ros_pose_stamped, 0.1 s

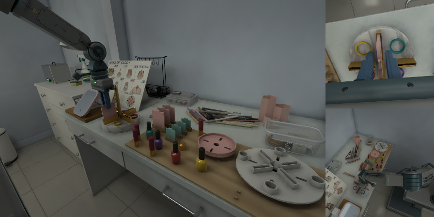R 531 241 116, 0 -1 -100, 10 99 -1, 20. Base. Camera 177 -368 349, 72 59 -37, 61 -79 -7
pose: {position: {x: 0.5307, y: 0.2413, z: 0.1162}, orientation: {x: 0.051, y: 0.999, z: -0.004, w: 0.002}}
gripper: {position: 0.0201}
base: {forward: 0.0000, left: 0.0000, turn_left: 0.000}

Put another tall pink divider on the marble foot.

pose: {position: {x: 0.5316, y: 0.2385, z: 0.1400}, orientation: {x: 0.043, y: 0.999, z: -0.004, w: 0.002}}
base: {forward: -0.0001, left: 0.0000, turn_left: 0.000}
